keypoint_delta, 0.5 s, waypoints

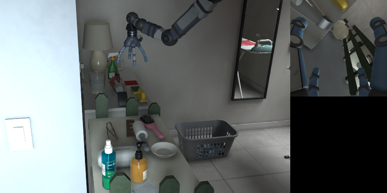R -70 473 1831, 0 100 0, 21 0 -98, 150, tips 0 -86 147, 86 0 147, 0 86 147, -86 0 147. Base. Camera 1668, 1 36 93, 100 -2 0

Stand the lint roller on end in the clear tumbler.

B492519500
